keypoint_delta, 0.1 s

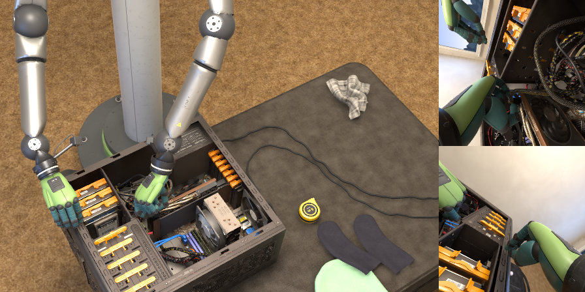R -290 1532 820, 25 90 -37, 47 -44 -76, 0, tips 11 46 120, 22 48 125, 4 54 126, -13 51 122, -27 53 110. L -88 1597 876, 32 86 -39, 82 -5 57, 6, tips 20 -32 107, 18 -60 109, 6 -45 63, -10 -43 56, -22 -42 51. Camera 2211, 4 82 57, 100 -5 0

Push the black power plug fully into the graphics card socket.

R500500500t502500500i500499500m500498499r500500500l500500500 L504501498494500494503499501t499481488i504520487r500500500l500500500
